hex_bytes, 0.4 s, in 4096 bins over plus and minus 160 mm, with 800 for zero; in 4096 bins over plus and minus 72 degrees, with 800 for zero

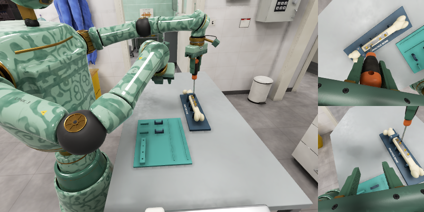R 6 275 621, 12 71 69, 99 -1 -17, 50. L 169 276 743, 3 100 1, -73 3 -68, 33. Base. Camera 1345, -2 54 84, 100 3 0

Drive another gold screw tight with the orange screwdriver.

8008008008008008008C68068128037F07F925CFFD800800800
